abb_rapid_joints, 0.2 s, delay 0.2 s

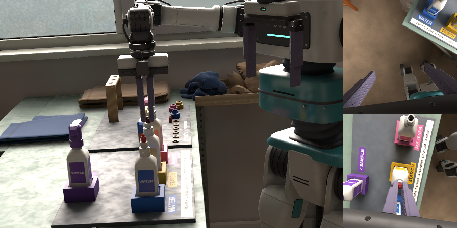R joints 99 35 -92 93 98 -92 3, 488 -156 195, 0 0 -100, -82 57 0, 10. L joints 134 46 -105 113 -55 95 -115, 361 187 333, 0 0 -100, 0 -100 0, 128. Torso joints 393. Base. Camera 1236 1092 610, -53 -80 -27, -82 57 -6
T_ROB_R: MoveAbsJ [99.0,34.6,-92.3,92.8,97.5,-92.4,3.3], vmax, fine, tool0;
T_ROB_R: g_MoveTo 9.9;
T_ROB_L: MoveAbsJ [134.3,45.7,-104.9,112.9,-55.4,94.9,-115.3], vmax, fine, tool0;
T_ROB_L: g_MoveTo 128.0;
Set_torso [393.1];
Set_base [0.0,0.0,0.0];

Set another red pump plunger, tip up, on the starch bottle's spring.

T_ROB_R: MoveAbsJ [97.8,34.7,-92.7,92.8,96.7,-91.5,3.1], vmax, fine, tool0;
T_ROB_R: g_MoveTo 7.0;
T_ROB_L: MoveAbsJ [134.1,45.5,-104.9,112.6,-55.4,94.9,-115.4], vmax, fine, tool0;
Set_base [-0.1,0.0,0.0];
